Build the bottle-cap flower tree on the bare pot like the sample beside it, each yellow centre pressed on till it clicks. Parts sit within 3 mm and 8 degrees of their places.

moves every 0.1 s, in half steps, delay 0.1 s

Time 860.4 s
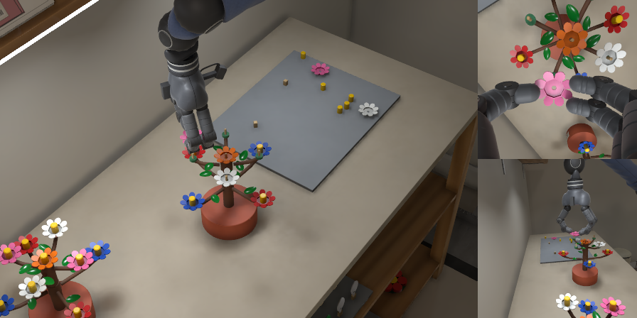C545 R466782548502600497537496407032t500467660i515523661m485522660e566678593

R490512494
hold
hold
hold
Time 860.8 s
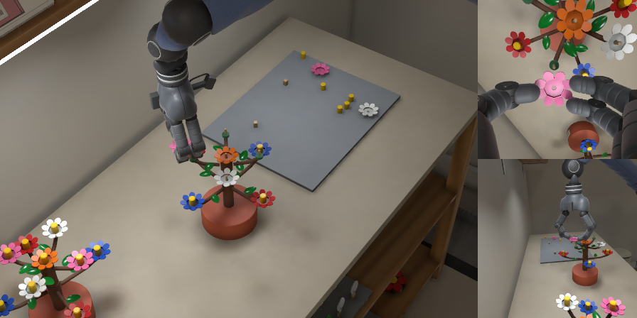C545 R462785546501600497537497407032t500467660i515523661m485522660e563681590

hold
R515502504
R527506510500502500500e510498526
R527514510
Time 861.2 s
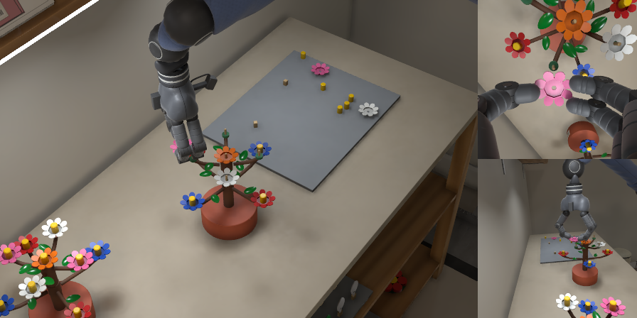C545 R463786546501600497537497407032t500467660i515523661m485522660e564681592

R518520505
R507520501
R503514496
R502512495
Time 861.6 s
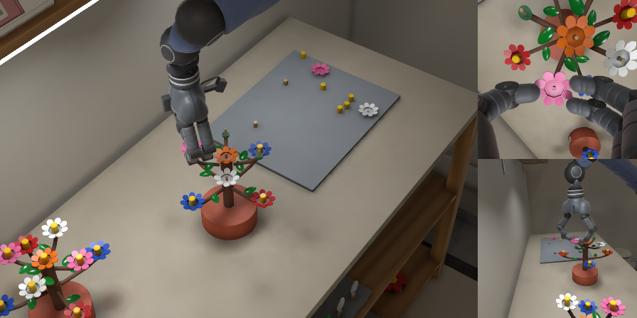C545 R467790548501600497537497407032t500467660i515523661m485522660e565681597

R503510496
R502510499
R502508499
R502506499t500503500i500500501m500501501
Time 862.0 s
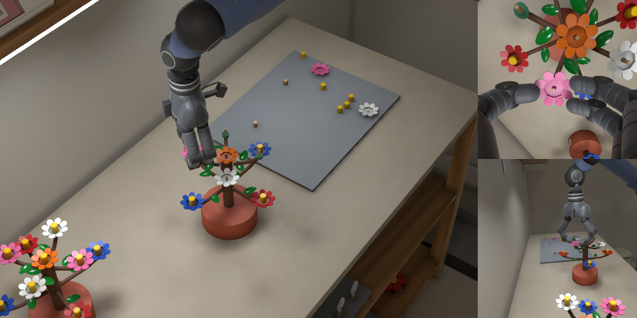C545 R467793548501600497537497407032t500467660i515523661m485522660e565683598

R500500500t500498503i500509504m500510504
R498498501t500493505i500514505m500515505
R499498503t500492504i500515505m500516505
Rm500510503
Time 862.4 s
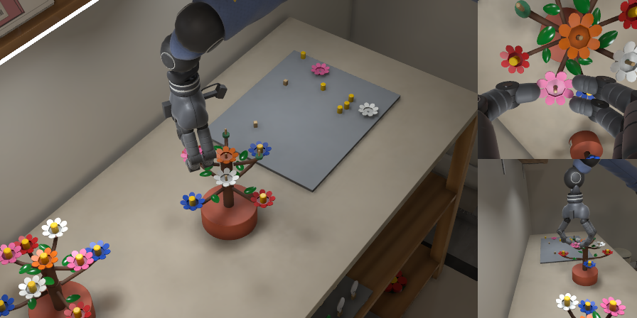C545 R467794549501600497537497407041t500466662i515530664m485530664e564684598

Ri500504501
hold
hold
R501482497t500501497i500498497m500498497
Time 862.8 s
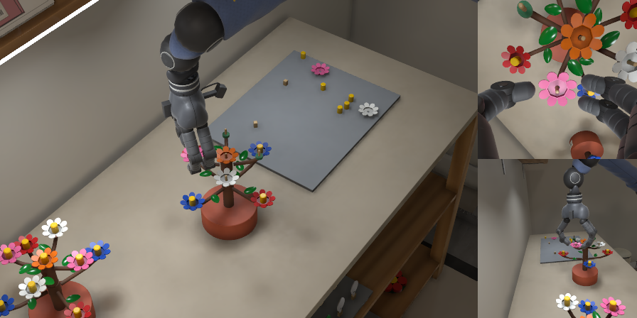C545 R467794549501600497537497407056t500460665i515539667m485539667e564684598

R502466499
R510456511t500501499
R522456527t500500501
R536466554500502500500e534476544
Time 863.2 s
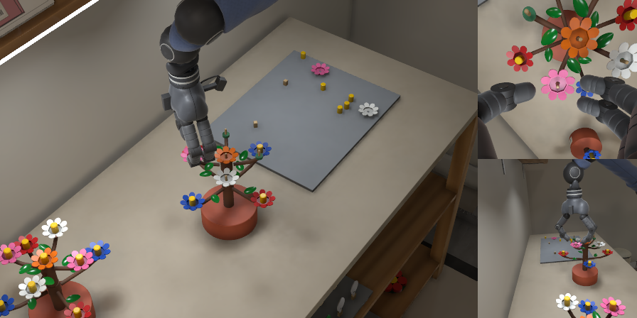C545 R467788550501600497537497407052t500461662i515537664m485537664e566681598

R547478577500506500500
R554488587500508500500t500500499
R557500588500510500500
R557508588502512499500e549504576
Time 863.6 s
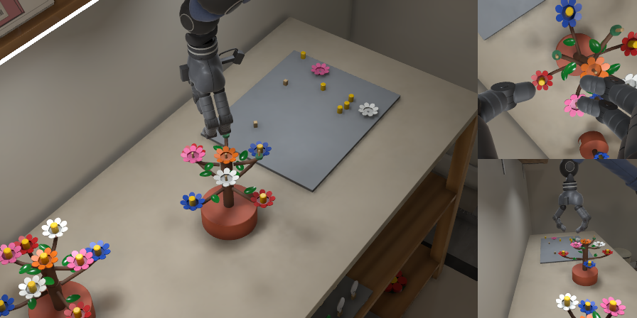C545 R477784566500600497533497406053t500461663i515537664m485537664e577676613

R557512588501512497500e549504572
R557514588499514498500e551510576
R558518590500514500500e553514575
R558524590502514499500
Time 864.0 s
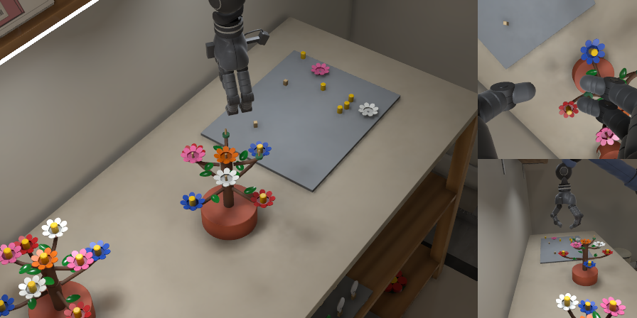C545 R489787586500600496524497403053t500461663i515537664m485537664e589676631

R556524586501514497500
R556526586501514497500
R556528586500512500500e556522562
R557530588500512500500e559522559
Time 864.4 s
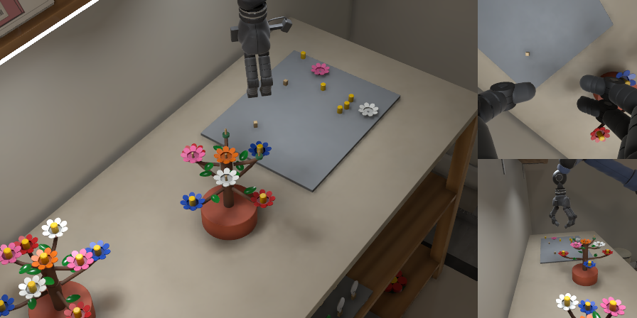C545 R502793606500600497513497401053t500461663i515537664m485537664e602681647

R553530585502514499500e555526556
R553532585502514499500e553530552
R553534585502514499500e555532551
R555536585500514500500e556534549
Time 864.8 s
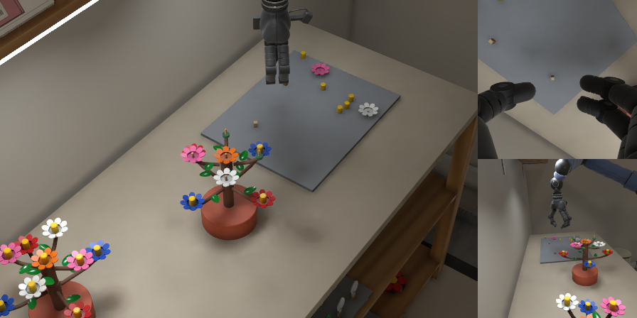C545 R514800626500600497503497400053t500461663i515537664m485537664e616685660

R553538584500514500500e557534546
R554540583502514499500e554536543
R552540582502512499500e552536540
R551544580500512500500e551538538
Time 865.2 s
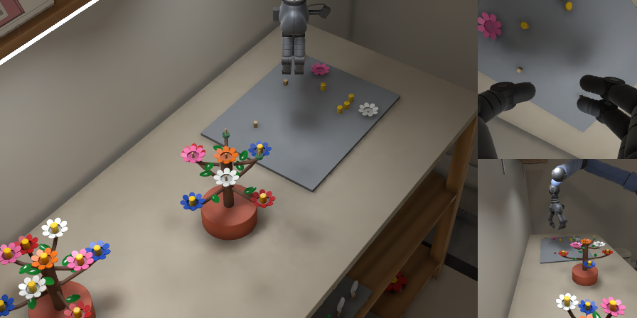C545 R526810645499600496492496400053t500461663i515537664m485537664e630692670

R551548580502514499500e552538535
R551552580503512501500e552558540
R548554575503508501500e550570541
R543556568
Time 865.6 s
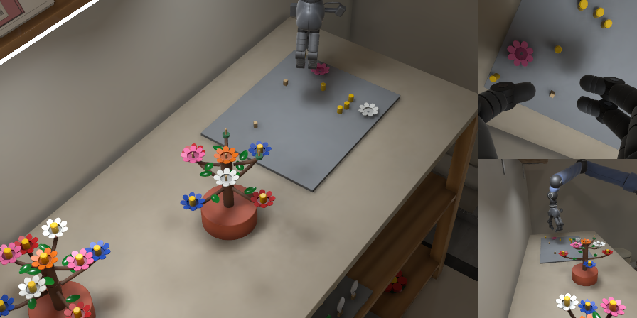C545 R538821663499600497483496401053t500461663i515537664m485537664e642702679

R534554555500502500500
R523542535
R516528519e510532511
R507512506e503524507
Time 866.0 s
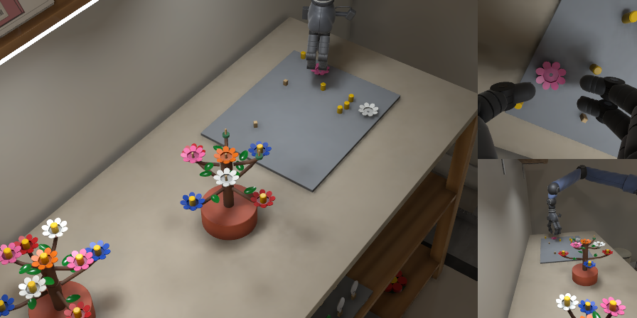C545 R545833676499600496481496402053t500461663i515537664m485537664e649712684

hold
hold
hold
hold
R502506499
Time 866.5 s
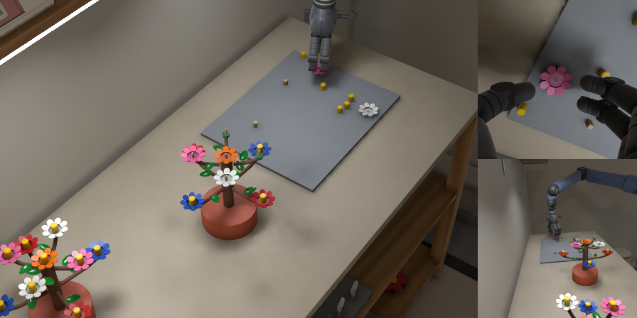C545 R546835677499600497481497402053t500461663i515537664m485537664e650714685

R502516499
R499524498
R499524498
R501518497
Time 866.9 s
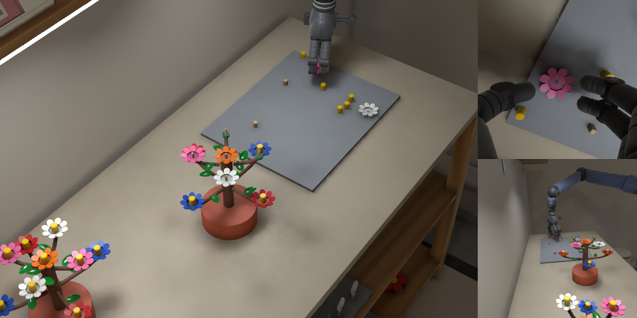C545 R546839677499600497481496402053t500461663i515537664m485537664e649716685

R503510496e497520504
R501506497e501526506
R502506499e501528506
hold
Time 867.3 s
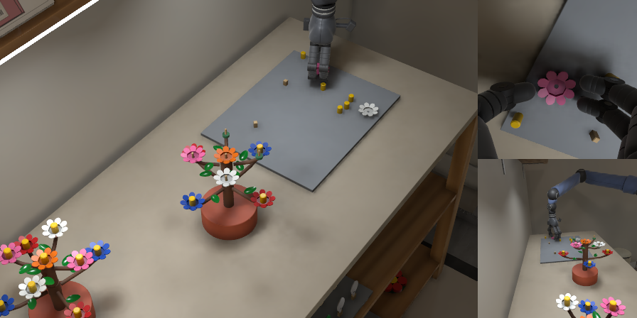C545 R546842677499600497481497402053t500461663i515537664m485537664e649719686

hold
hold
Rt500508496i500492496m500492496
Rt500512496i500488496m500488496
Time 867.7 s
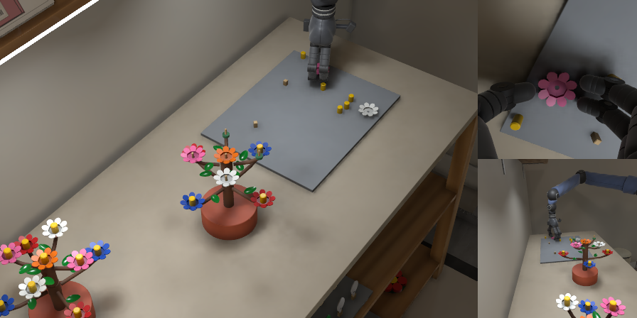C545 R546843677499600497481497402053t500461662i515537664m485537664e649721686

hold
hold
Rt500492503i500499499m500500499
Rt500502499i500491499m500491499
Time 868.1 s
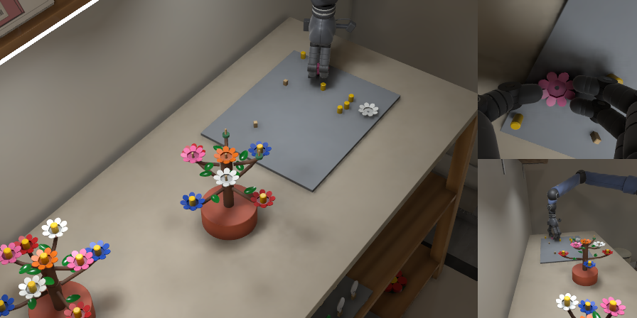C545 R546843677499600497481497402034t500471659i515527661m485527660e649721686

R501494497t500503498
R501488497i500492499
R501482497
R501476497
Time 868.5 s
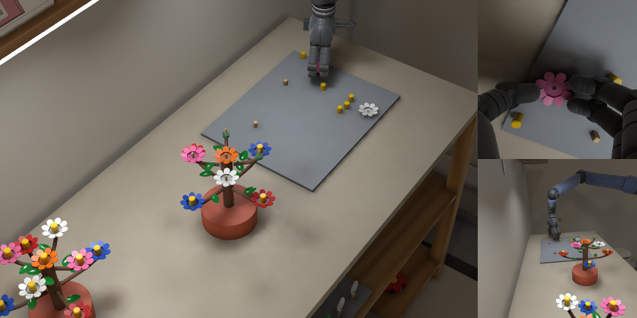C545 R546842677499600497481497402033t500467660i515523661m485523661e650721686

R503472496
R503470496
R501476497
hold
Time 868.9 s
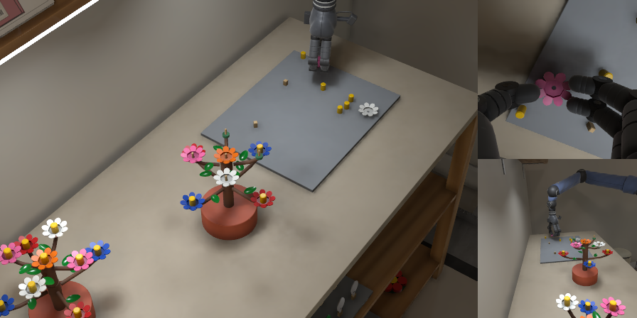C545 R546837677499600497481497402032t500467660i515523661m485523661e651719686

hold
hold
R501482497
R499464494
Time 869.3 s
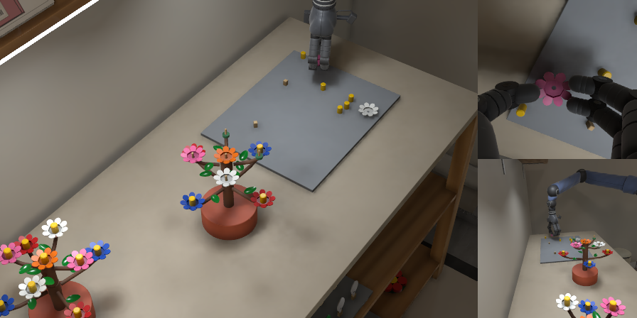C545 R546836677499600497481496402032t500467660i515522661m485523661e651719686

R495444480
R489428468e489468490
R482420449502502499500e480460485
R476420434e472462482
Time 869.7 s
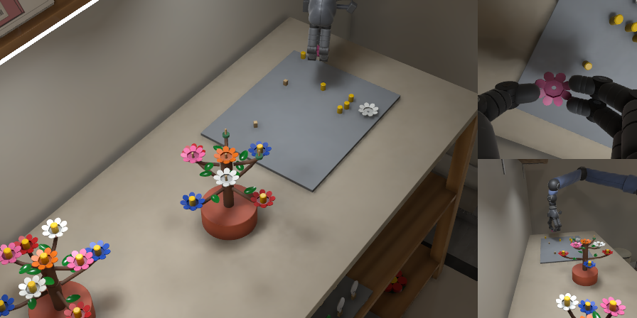C545 R544823673499600497481497402032t500467660i515522661m485523661e651714685

R472428422499504498500e462454476
R471434419e459440469
R470440412499504498500e456446468
R469446411e453464471
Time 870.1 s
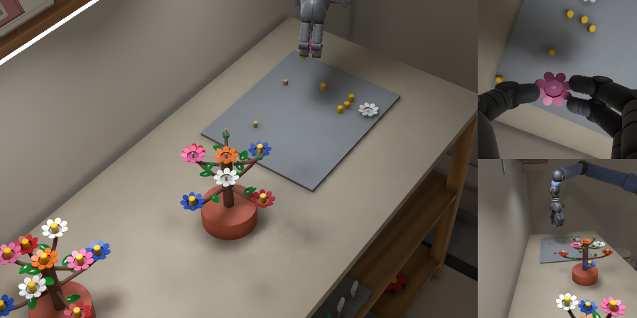C545 R538808656499600497478497402032t500467660i515522661m485523661e644702680

R466450410500504500500e453456465
R466454410500504500500e451444457
R467454407500504500500e450456459
R467458405497504499500e450472464
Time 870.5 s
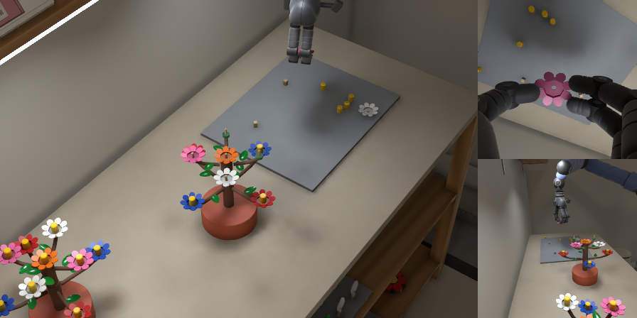C545 R530798636499600498475498403032t500467660i515522661m485523661e634690671

R466462403497504499500e447478463
R466464403498504501500e446480461
R466468403500504500500e447476458
R465468402e449456442
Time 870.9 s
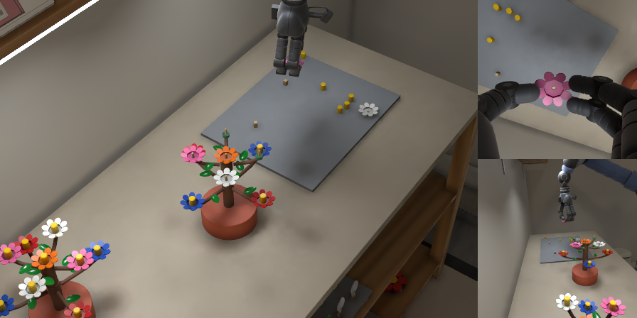C545 R522790615499600497472497404032t500467660i515522661m485523661e622683662

R465472402500504500500e449456438
R465474402e446476446
R462476401498504501500e444490451
R462480401498504501500e443494449
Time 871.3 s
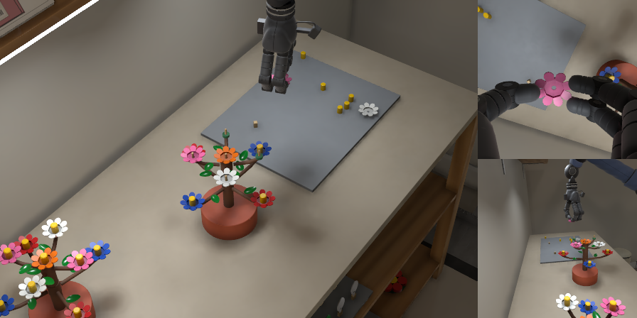C545 R513784594499600498469498405032t500467660i515522661m485523661e610674648

R464484400498504501500e441496446
R466488399e442498443
R465492397500502500500e441502440
R465498402500504500500e441506440
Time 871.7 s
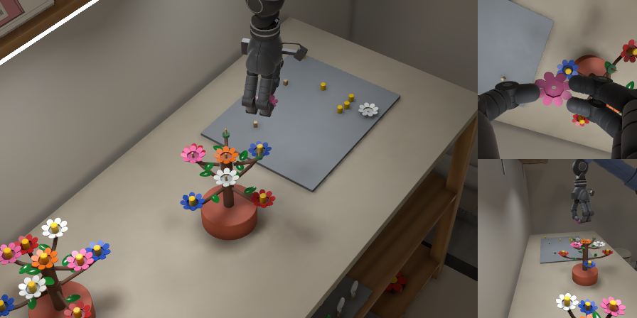C545 R505782572499600497467497406032t500467660i515522661m485523661e597672635

R466506410e446510446
R472514422e452514454
R482516442
R487514464
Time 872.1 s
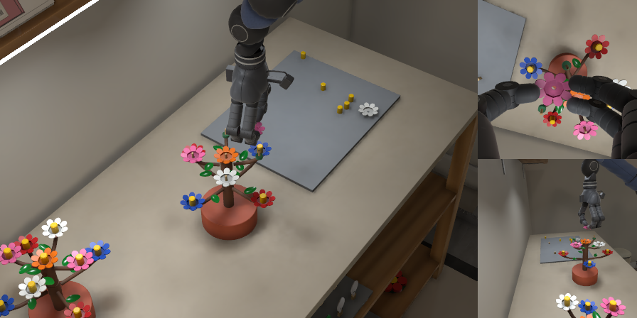C545 R497784553500600498465498406032t500467660i515522661m485523661e584673622

R497508484
R499502494
R501498497
hold
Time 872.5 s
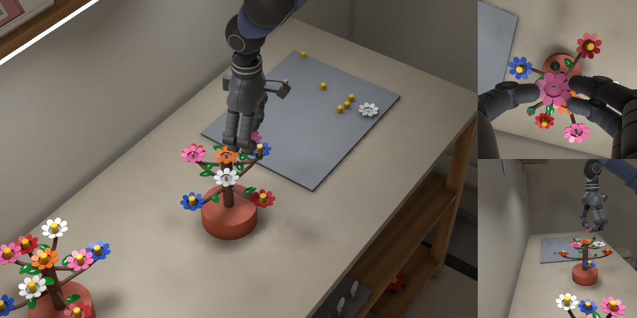C545 R496786550499600497466497406032t500467660i515522661m485523661e581675619

R503498496
R514500493
R525504488
R525514488501502502500
R518522492
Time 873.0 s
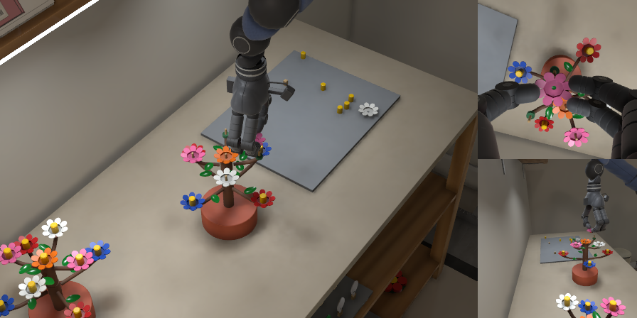C545 R499787549499600497466497406032t500467660i515522661m485523661e582675620

R508520494
R503514496
R501510497
R501510497
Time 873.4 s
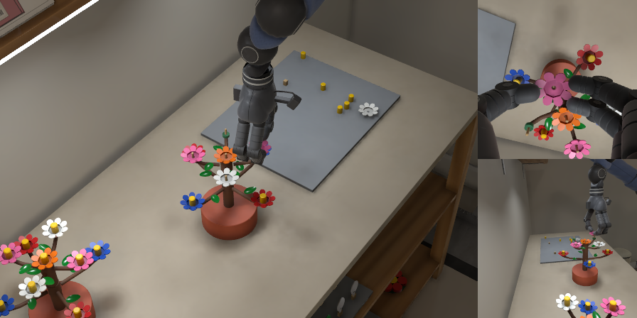C545 R501791548498600497465497406032t500467660i515522661m485523661e581677622

R501510497e496508502
R501510497e496506502
R502504499t500503499i500501500m500500501e497506504
R503500501t500498503i500509504m500509504e500506504
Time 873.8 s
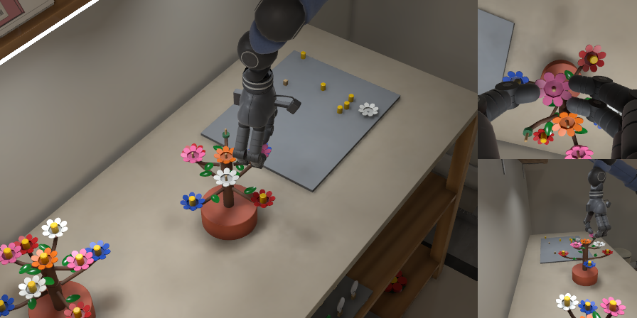C545 R501794548498600497465497406032t500467660i515522661m485523661e580678622

R504498503t500493505i500515505m500515505e503504505
R504498503t500492504i500516505m500516504e501504506
Ri500510503m500510502e500504504
R501498497m500504501
